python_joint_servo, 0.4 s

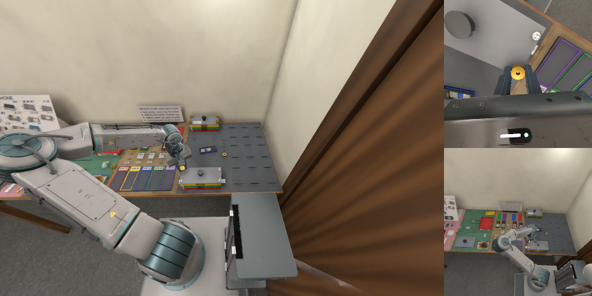R joints 20 55 -82 131 67 63 96, 113 -365 85, 0 0 -100, 85 52 0, 22. Torso joints 545. Base. Head -91 47. Camera -78 71 704, -1 -68 -74, -100 2 0
arm.servo_j([0.347, 0.968, -1.432, 2.280, 1.161, 1.095, 1.676])
arm.gripper.move(0.022)
torso.move(0.545)
base.move(0.000, 0.000, 0.000)
head.move(-1.591, 0.827)

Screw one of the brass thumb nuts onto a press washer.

arm.servo_j([0.363, 0.921, -1.391, 2.284, 1.139, 1.041, 1.400])
arm.gripper.move(0.033)
head.move(-1.590, 0.827)
